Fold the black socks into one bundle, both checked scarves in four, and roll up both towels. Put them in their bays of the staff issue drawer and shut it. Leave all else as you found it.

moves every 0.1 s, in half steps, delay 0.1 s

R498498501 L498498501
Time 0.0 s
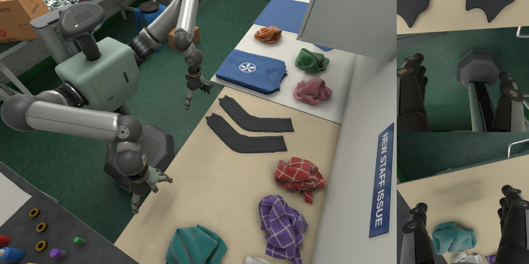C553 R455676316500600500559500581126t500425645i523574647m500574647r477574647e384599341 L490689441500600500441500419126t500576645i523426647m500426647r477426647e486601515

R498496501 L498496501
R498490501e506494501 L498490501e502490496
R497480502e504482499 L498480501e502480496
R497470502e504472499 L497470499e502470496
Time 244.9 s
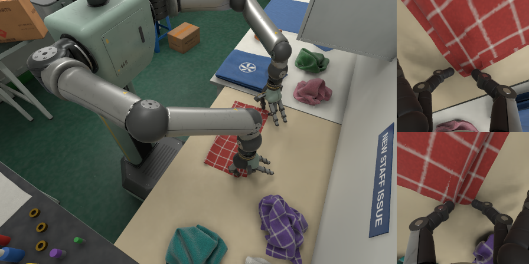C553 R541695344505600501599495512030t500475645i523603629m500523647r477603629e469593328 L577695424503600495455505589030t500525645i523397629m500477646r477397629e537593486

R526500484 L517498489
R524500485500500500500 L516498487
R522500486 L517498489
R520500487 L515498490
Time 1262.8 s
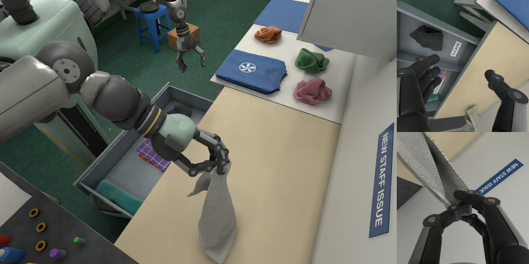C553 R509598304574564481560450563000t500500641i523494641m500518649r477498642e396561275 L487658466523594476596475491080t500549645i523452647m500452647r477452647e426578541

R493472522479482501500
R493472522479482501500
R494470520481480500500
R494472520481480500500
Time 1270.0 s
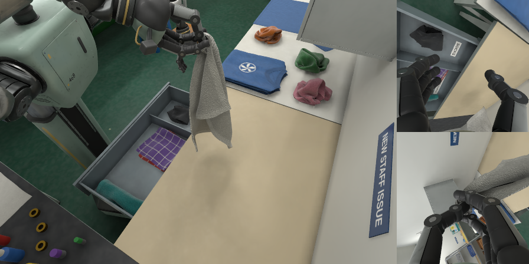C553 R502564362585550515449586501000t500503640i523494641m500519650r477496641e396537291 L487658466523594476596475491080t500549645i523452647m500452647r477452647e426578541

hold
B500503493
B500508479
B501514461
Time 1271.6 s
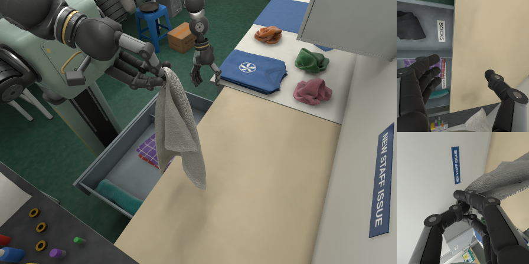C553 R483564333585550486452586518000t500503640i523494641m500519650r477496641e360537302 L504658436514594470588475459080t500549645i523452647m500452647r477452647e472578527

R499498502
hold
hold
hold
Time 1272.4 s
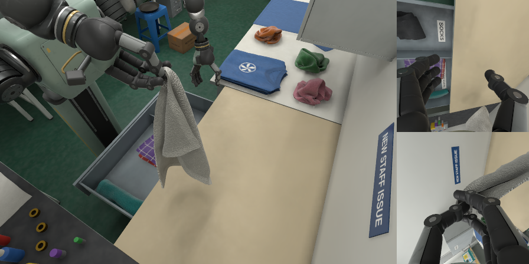C553 R483564333585550486452586517000t500503640i523494641m500519650r477496641e360537302 L504658436514594470588475459080t500549645i523452647m500452647r477452647e472578527

E579493
E561494
hold
hold
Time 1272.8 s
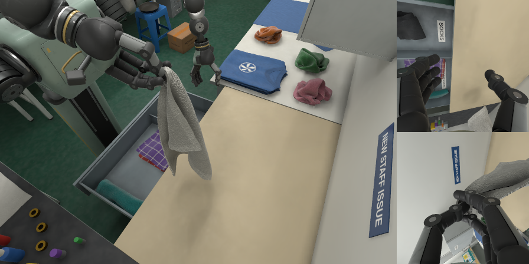C553 R483564333585550486452586517000t500503640i523494641m500519650r477496641e360537302 L504658436514594470588475459080t500549645i523452647m500452647r477452647e472578527

hold
hold
hold
hold
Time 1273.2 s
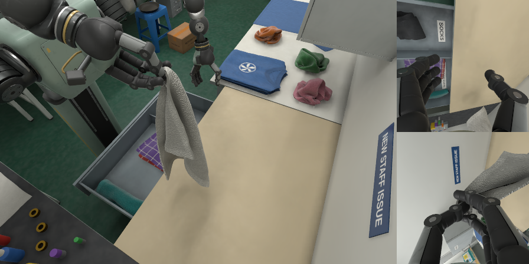C553 R483564333585550486452586517000t500503640i523494641m500519650r477496641e360537302 L504658436514594470588475459080t500549645i523452647m500452647r477452647e472578527

hold
hold
L493488476487504498500t500498500i500501500m500501500r500501500
L487478452474508499500t500495500i500505500m500505500r500504500
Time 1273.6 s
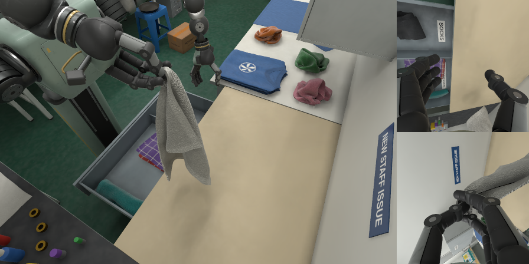C553 R483564333585550486452586517000t500503640i523494641m500519650r477496641e360537302 L504658435514594469588474459080t500549645i523452647m500452647r477452647e472578527

L487474443468508498500
L489474446470508497500t500501500i500500499m500501500r500499500
L488476449471510499500t500495500i500502500m500502500r500502500
L488478449469510500500t500502500i500501500r500501500
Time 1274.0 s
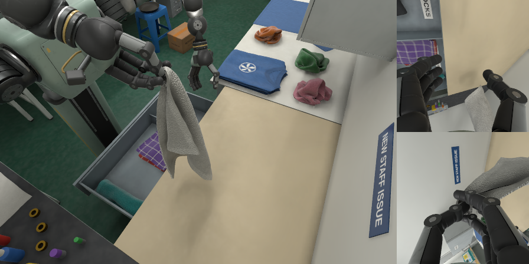C553 R483564333585550486452586517000t500503640i523494641m500519650r477496641e360537302 L502653423512585448584464461073t500546645i523455646m500456647r477454647e470581530

L489482451468510498500i500501500m500501500r500500499
L490484452469508500500t500495500i500505500m500505500r500504500
L493482453472504507500t500499500i500502500m500501500r500501500
L494482455477500516500t500496500i500504500m500504500r500504500
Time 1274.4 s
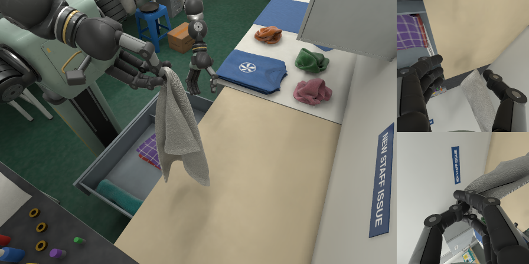C553 R483564333585550486452586517000t500503640i523494641m500519650r477496641e360537302 L500649412508571430582456464069t500545645i523458646m500458647r477457647e468585532

L494484455479498519500t500499500i500501500m500501500r500501500
L494486455478498522500t500489499i500506500m500506500r500506500e517498478
L493486457480498521500t500499500i500501500m500501500r500501500
L493486460479498519500t500499500
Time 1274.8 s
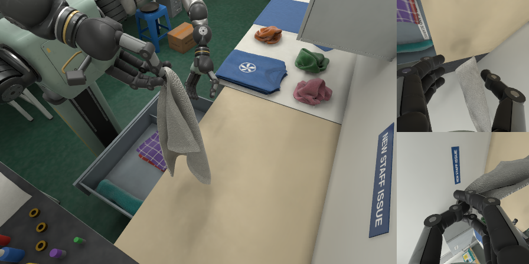C553 R483564333585550486452586517000t500503640i523494641m500519650r477496641e360537302 L499645401498560420589464471060t500540645i523462646m500462647r477460647e471586529

L493488460480500521500t500501500i500499500m500499500r500501500
L495488461480500521500i500501500m500501500r500502500
L494488459480498521500i500501500m500501500
L495490461480498521500
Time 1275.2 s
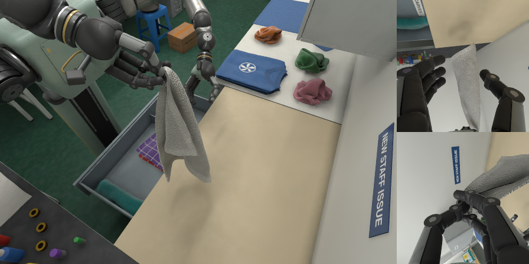C553 R483564333585550486452586517000t500503640i523494641m500519650r477496641e360537302 L498643393490547412594475476061t500540645i523462646m500462647r477461647e475588525

L495488461479498519500
L495490464479498519500
L497492467480498521500
L497494467478498522500
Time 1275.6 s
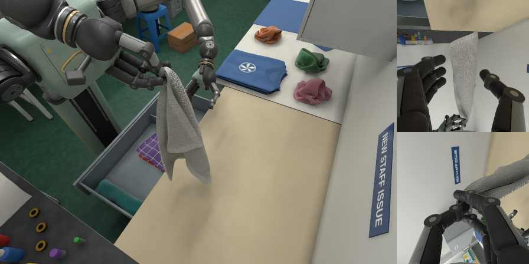C553 R483564333585550486452586517000t500503640i523494641m500519650r477496641e360537302 L497640384485531406597487480060t500540645i523462646m500462647r477462647e478592521

L499494468479498519500
L496496470481498518500
L499496482488498512500
L497498495496500505500
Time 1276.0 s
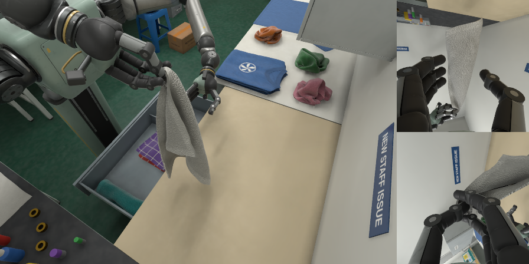C553 R483564333585550486452586517000t500503640i523494641m500519650r477496641e360537302 L497639377483515403598499482060t500540645i523462646m500462647r477462647e481598516

hold
hold
hold
hold
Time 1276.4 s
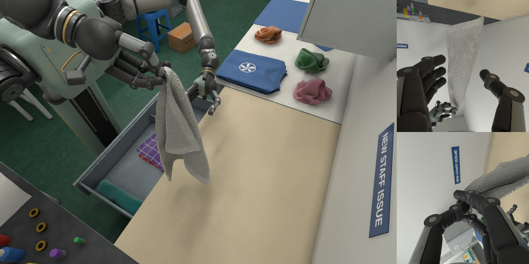C553 R483564333585550486452586517000t500503640i523494641m500519650r477496641e360537302 L497639377483514403598500482060t500540645i523462646m500462647r477462647e482599515

hold
hold
hold
hold
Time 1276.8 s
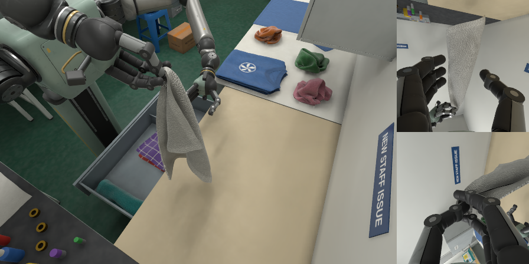C553 R483564333585550486452586517000t500503640i523494641m500519650r477496641e360537302 L497639377483514403598500482060t500540645i523462646m500462647r477462647e482599515

hold
hold
hold
hold
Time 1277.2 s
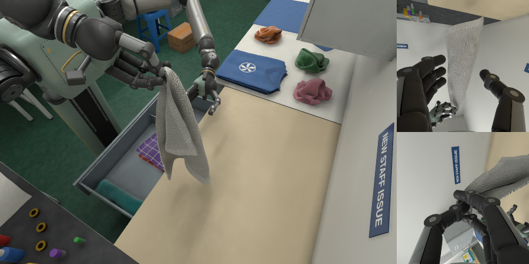C553 R483564333585550486452586517000t500503640i523494641m500519650r477496641e360537302 L497639377483514403598500482060t500540645i523462646m500462647r477462647e482599515

hold
hold
hold
hold
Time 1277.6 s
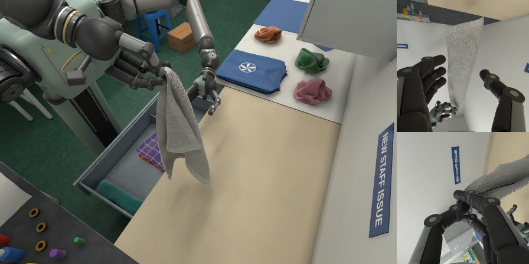C553 R483564333585550486452586517000t500503640i523494641m500519650r477496641e360537302 L497639377483514403598500482060t500540645i523462646m500462647r477462647e482599515

hold
hold
hold
hold
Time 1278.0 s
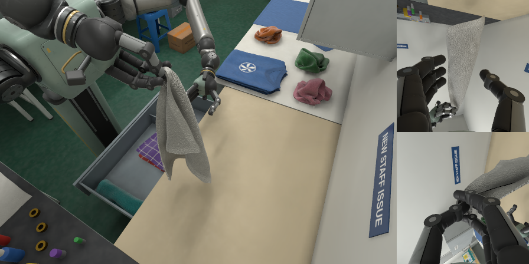C553 R483564333585550486452586517000t500503640i523494641m500519650r477496641e360537302 L497639377483514403598500482060t500540645i523462646m500462647r477462647e482599515

hold
hold
hold
hold
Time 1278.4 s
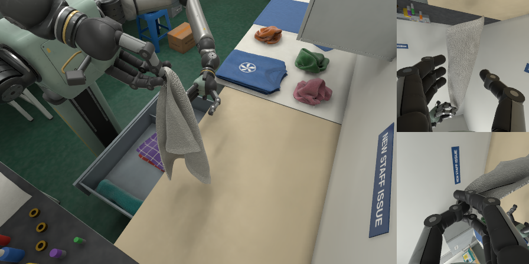C553 R483564333585550486452586517000t500503640i523494641m500519650r477496641e360537302 L497639377483514403598500482060t500540645i523462646m500462647r477462647e482599515

hold
hold
hold
hold
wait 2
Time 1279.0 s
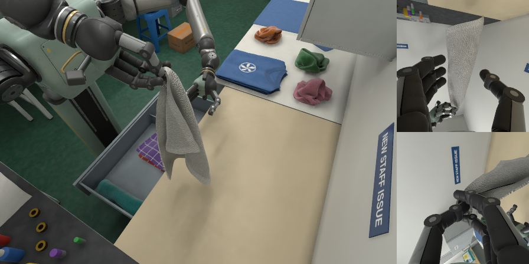C553 R483564333585550486452586517000t500503640i523494641m500519650r477496641e360537302 L497639377483514403598500482060t500540645i523462646m500462647r477462647e482599515

hold
hold
hold
hold
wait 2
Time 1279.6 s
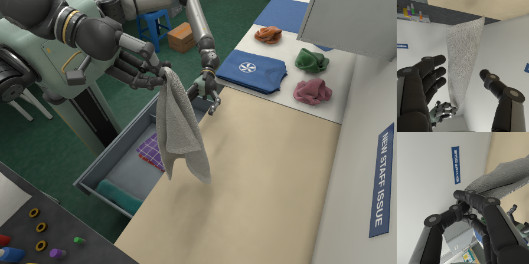C553 R483564333585550486452586517000t500503640i523494641m500519650r477496641e360537302 L497639377483514403598500482060t500540645i523462646m500462647r477462647e482599515

hold
hold
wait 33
R496500500500492500500 L498496501t500499500i500501500m500501500r500501500
R496500500500486500500 L500494500t500498500
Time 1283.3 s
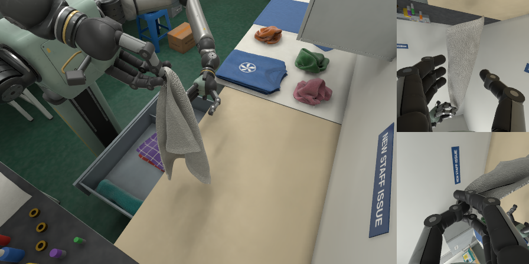C553 R483564333585550486452586517000t500503640i523494641m500519650r477496641e360537302 L497639377483514403598500482060t500540645i523462646m500462647r477462647e482599515

R495502499500482500500 L500492500498502501500t500493499i500503500m500503500r500504500
R495502499500482500500 L500492500t500499500i500501500m500501500r500501500
R495502499500482500500 L498494501499502498500t500494500i500503500m500504500r500503500
R496500500500482500500 L499492503499502498500t500501500i500501500m500501500r500501500e503494493
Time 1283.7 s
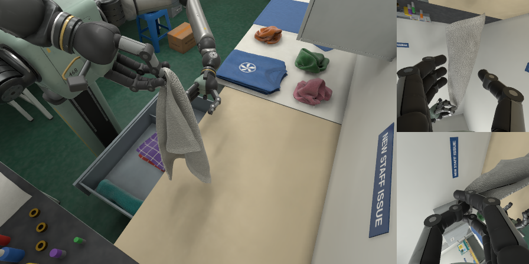C553 R483564333586550496450586512000t500503640i523494641m500519650r477496641e357542298 L498638377482514403598500481055t500536645i523464646m500464647r477464647e482599515

R496500500499482498500 Le503494493
R496500500499482498500 L501492502500502500500
R496502500500482500500
R496502500500484500500 L501492502498502501500
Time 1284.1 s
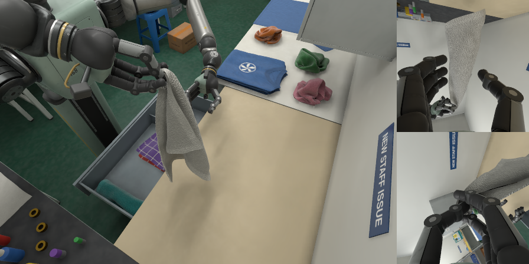C553 R482565334586550508450586504000t500503640i523494641m500519650r477496641e354547294 L498637378480513403598500480054t500537645i523465647m500465647r477465647e482597515

R496502500500484500500 L499492503
R496500500500482500500 L499492503
R497500502500482500500 L499492503500502500500
R497500502500482500500
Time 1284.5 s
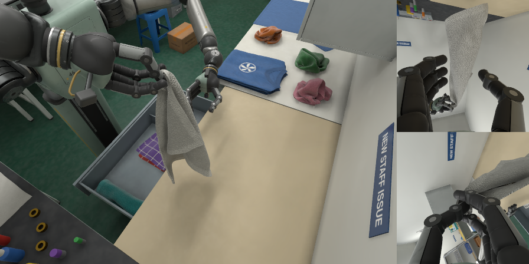C553 R482565334584550519449586498000t500503640i523494641m500519650r477496641e353551292 L498636378479513403598500479055t500537645i523465647m500465647r477465647e482597515

R496502500500482500500 L500494500499502498500
R496502500500482500500 L501492502
R497502502500482500500 L499492503498502501500
R497502502500482500500 L499494503498502501500
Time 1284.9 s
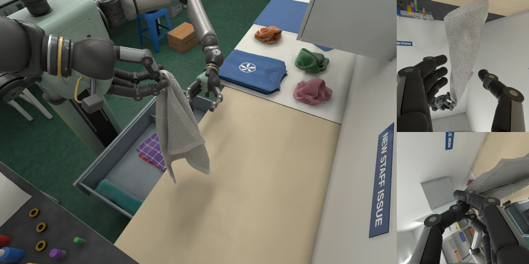C553 R481566334581550530450586491000t500503640i523494641m500519650r477496641e353553290 L499635378478512403597499478055t500537645i523465647m500465647r477465647e482597515

R497500502499482498500e503504498 L498494501
R497500502499482498500 L498492501500502500500
R496500500500482500500 L499492503
R496502500500482500500 L501494502500502500500
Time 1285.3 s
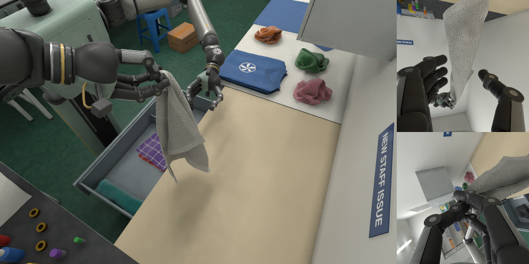C553 R481566335576550541452586484000t500503640i523494641m500519650r477496641e353555290 L499633378477512403597500476055t500537645i523465647m500465647r477465647e482597515

R497502502500482500500 L501494502
R497502502500482500500 L499494503498502501500
R497500502500482500500 L499494503
R497500502500484500500 L498494501499502498500t500498500i500502500m500502500r500502500
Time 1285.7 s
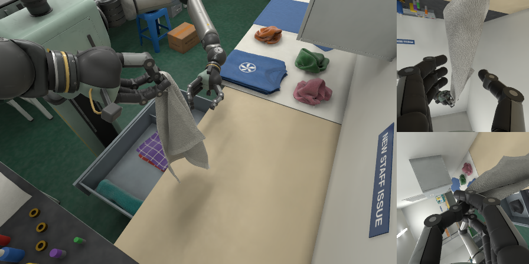C553 R481567335570550551454586478000t500503640i523494641m500519650r477496641e355556289 L499632379475511404597500475055t500537645i523465647m500465647r477465647e482597515

R497502502500482500500 L498492501499502498500i500501500m500501500r500501500
R497502502500482500500 L498492501500502500500t500493499i500503499m500504499r500504499
R497502502500482500500 L501492502500502500500t500499500i500501500m500501500r500501500
R497500502499482498500 L501492502t500496500i500503500m500503500r500503500
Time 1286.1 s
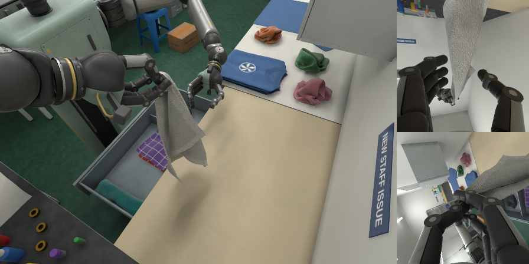C553 R480568335562550560457586472000t500503639i523494641m500519650r477496641e358556289 L500631379474511404597500474051t500535645i523466646m500466647r477466647e482596515

R499500503499482498500 L498494501500502500500t500501500i500500501m500500501r500500501
R498502504500484500500 L498494501
R497502502500484500500 L500492500498502501500m500499500r500499500
R497502502500482500500 L499492503
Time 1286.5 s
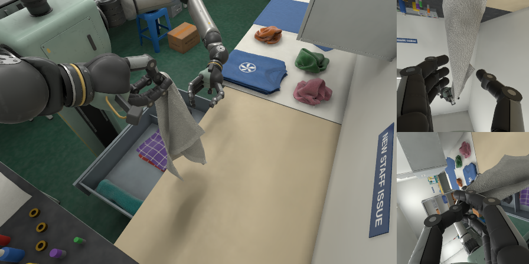C553 R480568336554550567462586467000t500503639i523494641m500519650r477496641e361556290 L500630379473511404596500473048t500534644i523467647m500467647r477467647e482596514

R498502504500482500500 L499494503500502500500
R498500504500482500500 L499494503
R497500502500482500500 L500492500500502500500
R497500502500482500500 L498492501
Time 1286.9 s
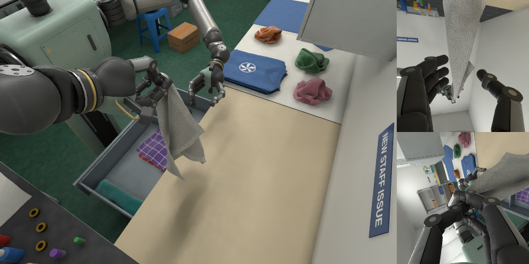C553 R480569336545550574466586462000t500503639i523494641m500519650r477496641e366555291 L500629379471510405596500471050t500534644i523467647m500467647r477467647e482596514

R498502504500482500500 L498492501499502498500
R497502502502484499500 L498494501
R497502502500482500500 L498492501500502500500
R497502502500482500500 L498492501
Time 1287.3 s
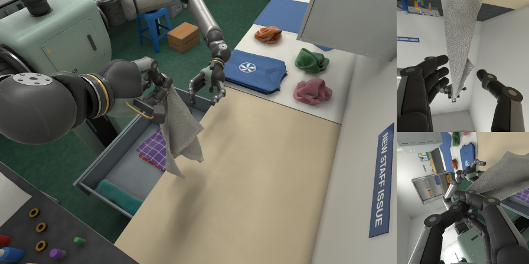C553 R479569336535550579472586458000t500503639i523494641m500519650r477496641e371554293 L501628379470510405595499470050t500534644i523467647m500467647r477467647e482595514

R498500504500482500500 L500492500498502501500
R499502503500482500500 L500494500
R498500504499482498500 L498494501500502500500
R498502504499482498500 L499492503
